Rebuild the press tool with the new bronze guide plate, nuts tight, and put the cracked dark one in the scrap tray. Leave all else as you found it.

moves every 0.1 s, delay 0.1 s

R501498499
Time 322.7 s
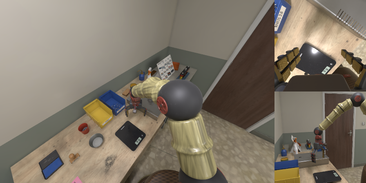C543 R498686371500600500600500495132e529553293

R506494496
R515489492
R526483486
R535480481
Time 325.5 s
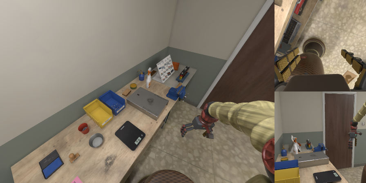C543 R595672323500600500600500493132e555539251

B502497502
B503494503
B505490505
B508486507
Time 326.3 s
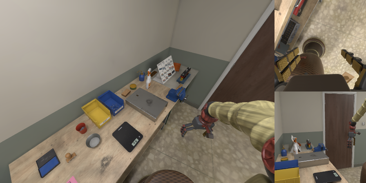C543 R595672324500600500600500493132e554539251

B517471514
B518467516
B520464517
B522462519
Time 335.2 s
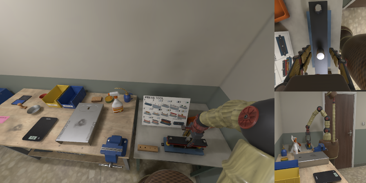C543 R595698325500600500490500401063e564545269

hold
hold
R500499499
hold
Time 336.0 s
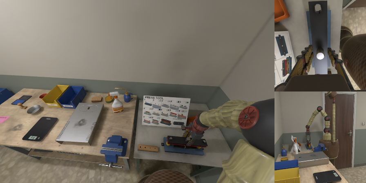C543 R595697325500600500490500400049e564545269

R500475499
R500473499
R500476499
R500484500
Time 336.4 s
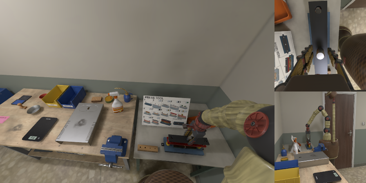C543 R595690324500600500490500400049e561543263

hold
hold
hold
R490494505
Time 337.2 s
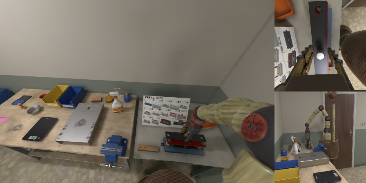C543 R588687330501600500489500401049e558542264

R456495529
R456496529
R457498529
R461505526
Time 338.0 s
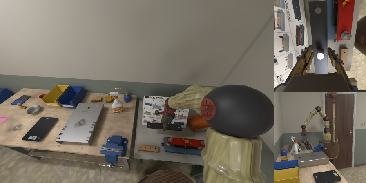C543 R556696352501600500490500401049e551548282

R498545500
R501542498
R502535498
R502524498
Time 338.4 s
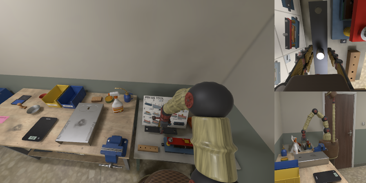C543 R553717353500600500490500401049e551558297

R501518498501500500515
R501509498
R501501498
hold
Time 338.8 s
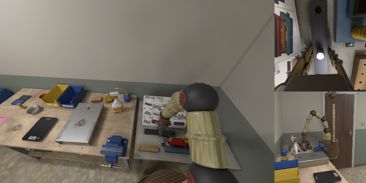C543 R553727353500600500490501401049e551564304

hold
hold
hold
R501500498
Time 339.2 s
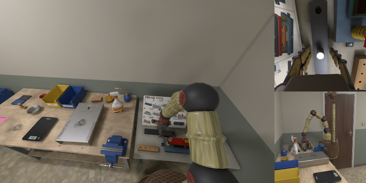C543 R553726354500600501490501401064e551564304

hold
hold
hold
hold
hold
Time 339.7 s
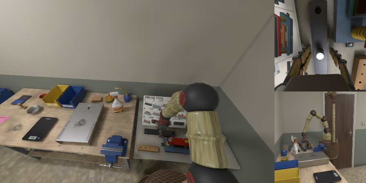C543 R553727354500600501490501401064e551565304

R501498499
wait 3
R501486499
R502472499
R502458499
R502451497
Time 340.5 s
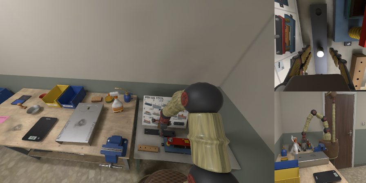C543 R554721354500600501490501401064e551561300

R507446495
R513449491
R521457485
R529467480
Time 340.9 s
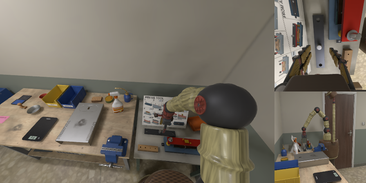C543 R556700352500600501490501401064e552550284

R538480474
R544490470
R546498468499500500500
R546502468
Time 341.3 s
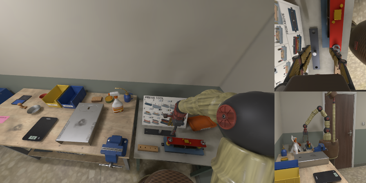C543 R571691342499600501490501401064e556545272

R545505468
R542505470
R533504476499500499500
R523503482
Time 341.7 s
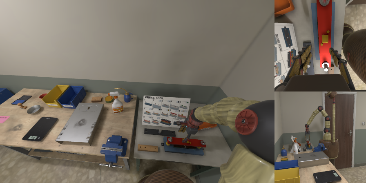C543 R589692329499600501490501401064e561544267

R512502490
R504500496
hold
hold
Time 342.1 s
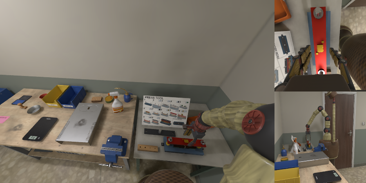C543 R596694325499600501490501401064e563544266

hold
hold
R499499499
hold
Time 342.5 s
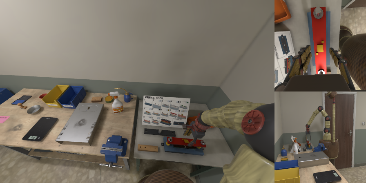C543 R596694325500600500490500400064e563544266

hold
hold
R500509499
R500518499
R500522499
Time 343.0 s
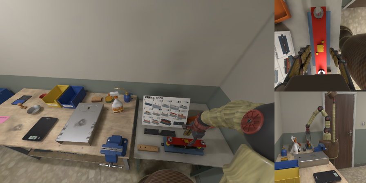C543 R596695325500600500490500400064e563545267

R500518500501500500473
R499511499
R499503499
R499500498
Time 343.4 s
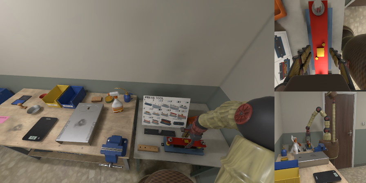C543 R595703325499600501490501401064e566548272

hold
hold
hold
hold
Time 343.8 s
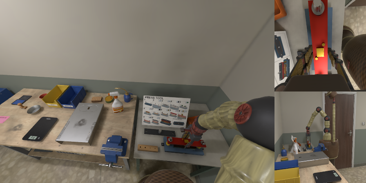C543 R595704325500600501490501401049e567548273

hold
R500491499
R500483499
R500476499
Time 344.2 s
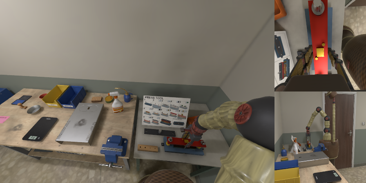C543 R595703325499600501490501400049e566548272

R500473499
R500473499
R500476499
R500478499
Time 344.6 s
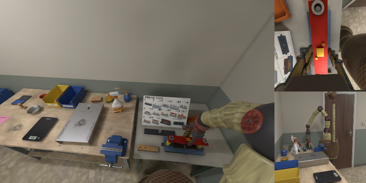C543 R595694325499600501490501400049e563544265

R500480499
R500486499
hold
hold
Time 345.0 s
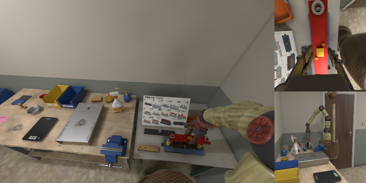C543 R596687325499600501490501401049e560542261

hold
hold
hold
R501484499
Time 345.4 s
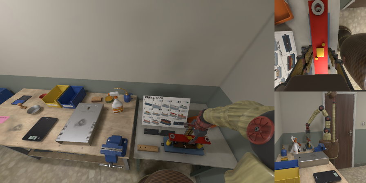C543 R596688325499600501490501401049e560542261

R504473501
R512469503500501499500
R520475505499502500500
R532487509500503500500
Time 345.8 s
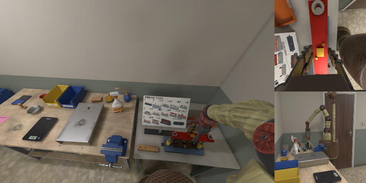C543 R599679326500600501489501401049e559541258

R542499512500504500500
R549506514500505499500
R551509515500505499500
R551510514500505499500
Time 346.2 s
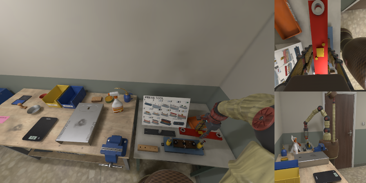C543 R617680331499600500483500401049e567543265

R551510513501505499500
R550511513501504498500
R546515513500504498500
R537522511500504498500
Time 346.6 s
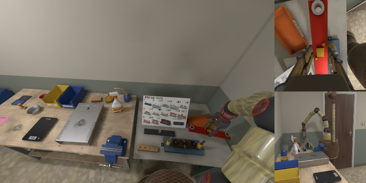C543 R638687337499600500477500403049e581550276

R527530508501503499500
R514540504
R505545501
R500541500
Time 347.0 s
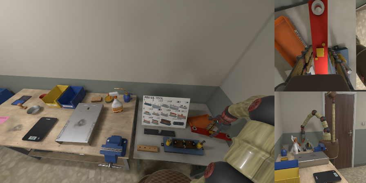C543 R649703340499600500473500404049e593560285

R498532499
R498522499
R498517499
R499514500
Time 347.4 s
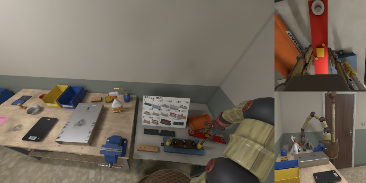C543 R649718340499600500473500404049e599568291

R499514499
R498515499
R498516499500500500515
R499509499
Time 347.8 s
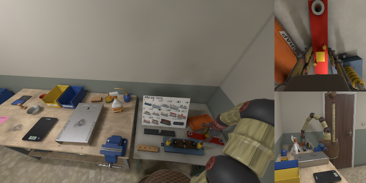C543 R649725340500600500473500404049e602573294

R499502499
hold
hold
R499499499
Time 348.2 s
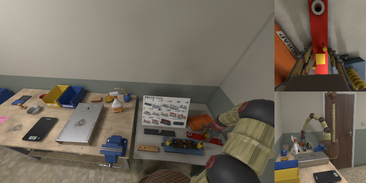C543 R649727341499600500473500404056e603575295

hold
hold
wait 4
R498497499
hold
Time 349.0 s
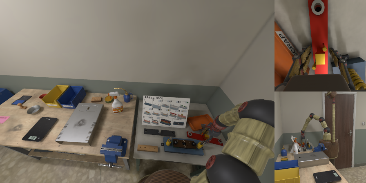C543 R649727341500600500473500404064e603575295

hold
hold
R499488499
R500475499
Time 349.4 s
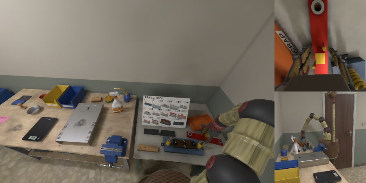C543 R648727340499600500473500404064e603575295

R499461499
R497453497500502500500
R493449496500509500500
R487450493500517500500
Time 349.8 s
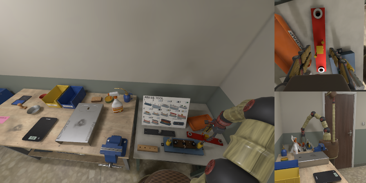C543 R648710340500600501471501404064e597566290

R478455489499528501500
R472461486499537501500
R468470484499543500500
R465478483500546501473
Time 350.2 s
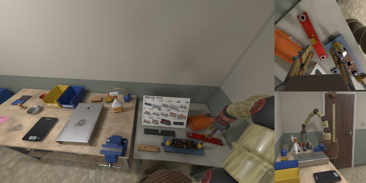C543 R639692336500600501432501427064e586554280

R464484482500547501500
R465487482500547501500
R465490483499546501500
R466492483499544501500
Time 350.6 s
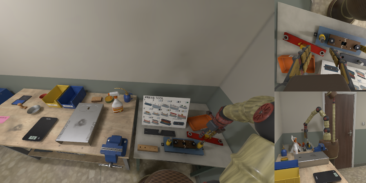C543 R625686329501600501401501488064e574547271

R471499486500537501500
R478507489500529501500
R486519493500518501500
R493528497500509500500
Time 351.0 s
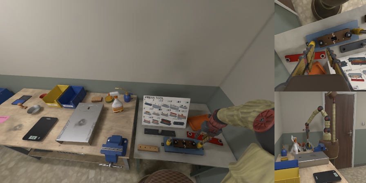C543 R614687324500600501407500537037e568544265

R497529498500504500500
R499522498
R499511498
R499502498
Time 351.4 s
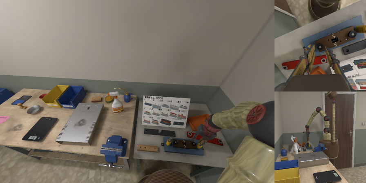C543 R612699323500600500409500542037e571548270

hold
hold
R499508500
R500518500
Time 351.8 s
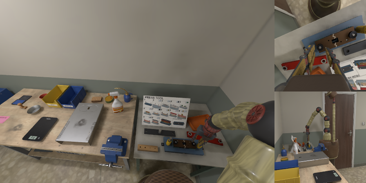C543 R613699323500600501409500542037e572548271

R500522499
R500519499500500500479
R499511499
R498504499
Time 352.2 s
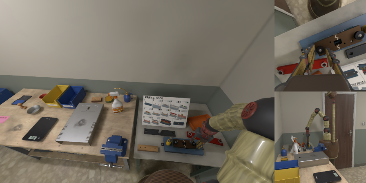C543 R613709323500600500409500542037e576552276

hold
hold
hold
hold
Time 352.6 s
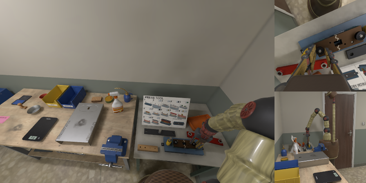C543 R613709323500600500409500542028e577553277

hold
hold
R499498500500477500500
R499498500500454500500
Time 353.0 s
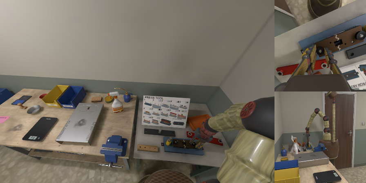C543 R613709323500600500408500539027e576553278

R499498499500445500500
R498498499501444500500
R498498499501444500500
R498498499500445500500
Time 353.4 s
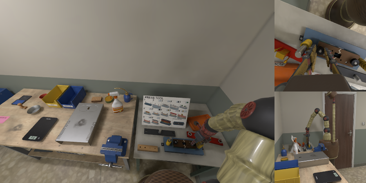C543 R613709323500600501408501461027e576553277

R498498499500445500500
R498498499500444500500
R498498499500444500500
R498499499500445500500
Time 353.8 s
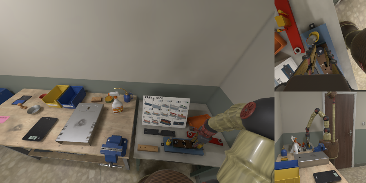C543 R613709323501600501466501406027e576553277

R498499499500445501500
R498499499499445500500
R498499499499444500500
R498499499500444500500
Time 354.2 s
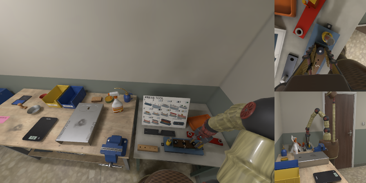C543 R613709323501600501545500411027e576553277

R498499499500445500500
R498499499500445500500
R498499499499445500500
R498499499499445500500
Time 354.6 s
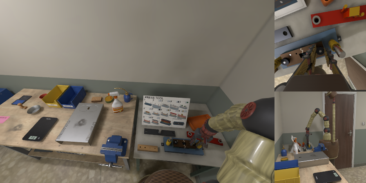C543 R613709323500600501596500472027e576553277

R498499499500444500500
R499499499500444500500
R499499499500445500500
R499499499500445500500
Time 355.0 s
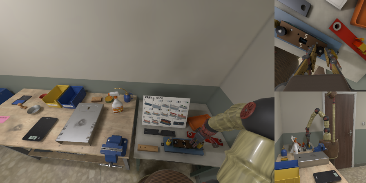C543 R613709323500600500586500552027e576553277

R499499499500445500500
R499499499500445500500
R499499499500445500500
R499499499500448500515
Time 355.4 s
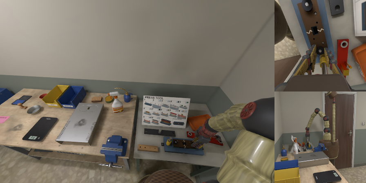C543 R613709323500600501521499598027e576553277

R498498499500466500507
R498498499500486500500
R497498499500496500500
R498498499500503500500
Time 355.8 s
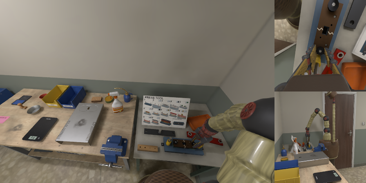C543 R612709323500600500479500598030e576553277

R499498499500523500500
R500498499500543500500
R500498499500552500500
R499498499500553500500
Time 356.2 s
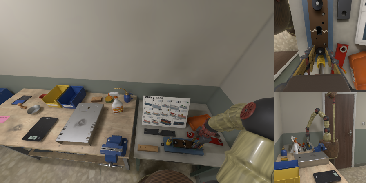C543 R612709323500600500521500598034e576553277

R499498499500554500500
R499499499500554500500
R499499499500554500500
R499499499500554500500
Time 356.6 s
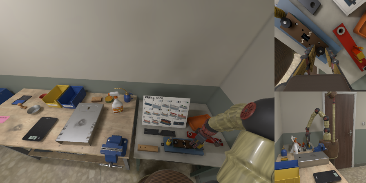C543 R612709323500600501585500553034e576553277

R499498499500554500500
R499498499500553500500
R500498499500553500500
R499499499500554500500
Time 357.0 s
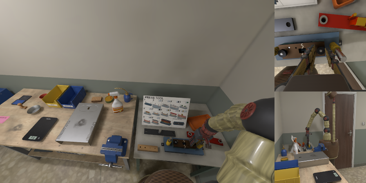C543 R612709323500600501597500476034e576553277

R499499499500554500500
R499498499500554500500
R499498499500554500500
R499498499500554500500
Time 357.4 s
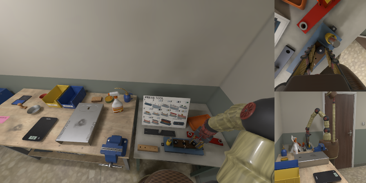C543 R612709323500600500550500414034e576553277

R499499499500554500500
R500499499500554500500
R500498499500553500500
R499498499500553500500
